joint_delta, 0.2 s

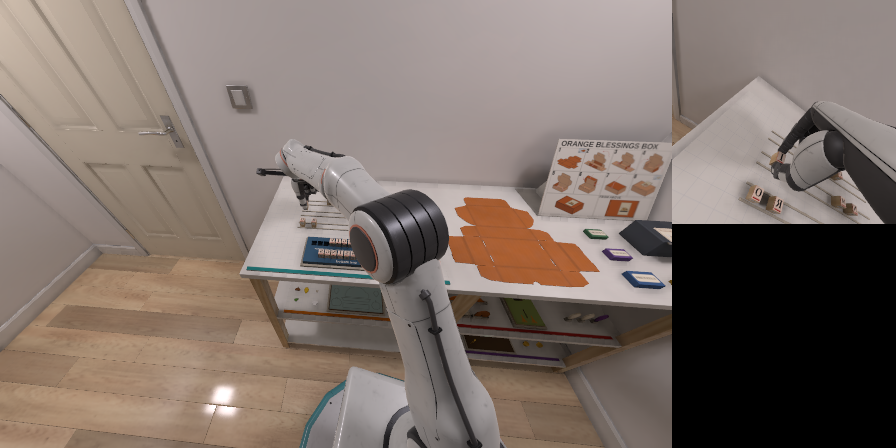R joints -43 34 74 -42 50 35, 655 478 78, 1 0 -100, 98 18 1, 5, tips 21 46 176, 22 83 178, 9 61 98, -14 57 87, -30 57 78. Torso joints 363. Base. Camera 21 180 633, 69 19 -70, 27 -96 0

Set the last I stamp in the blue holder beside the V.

R500441578496483517495t501510497i501490497m500500496r500501496l500501497 B500500500
